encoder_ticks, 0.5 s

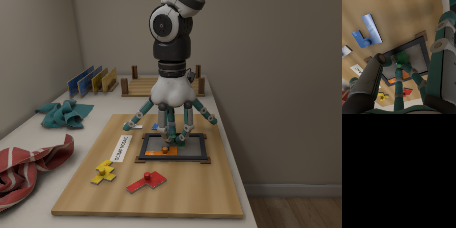R joints 15 50 98 0 32 -125, 584 -139 37, 0 0 -100, -34 94 0, 20, tips 0 -18 147, 109 -36 133, 10 14 147, -11 14 147, -111 -36 131. Torso joints 747. Camera 475 367 322, 20 -89 -40, -98 -21 -2
2216,2614,3168,2043,2410,630,20,0,-18,147,109,-36,133,10,14,147,-11,14,147,-111,-36,131,747

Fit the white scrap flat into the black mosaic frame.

2219,2594,3168,2048,2430,621,20,0,-17,147,113,-36,129,11,15,146,-10,14,147,-113,-37,129,747
